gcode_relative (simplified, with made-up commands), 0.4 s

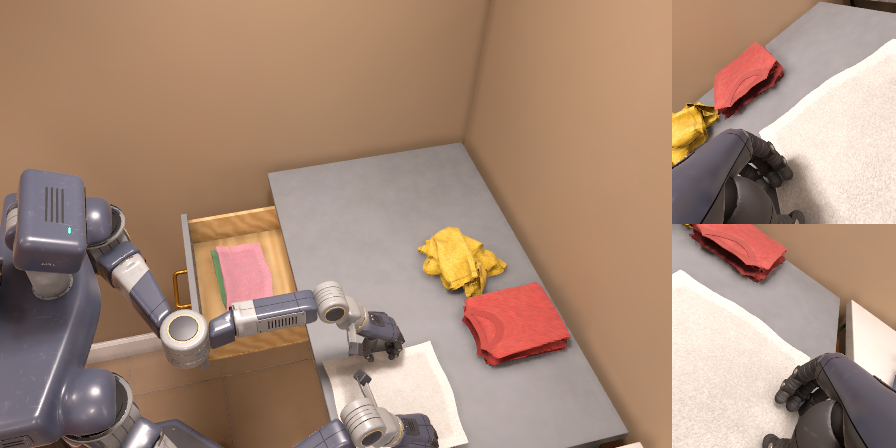R 642 -258 847, 0 11 -99, 100 0 0, 32, tips 15 23 125, 21 71 126, 4 70 125, -13 71 122, -28 73 109. L 647 -46 847, 0 -5 -100, -100 0 0, 32, tips 15 -23 125, 21 -70 125, 4 -70 125, -13 -71 122, -27 -73 109. Base. Camera 342 -835 2180, 17 66 -73, 97 -24 0

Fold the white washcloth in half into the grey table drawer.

T1 G91 G1 X0.2 Y0.3 Z-10.4 A0.0 B0.0 C0.0 S31.9
T2 G91 G1 X-0.3 Y-0.4 Z-10.5
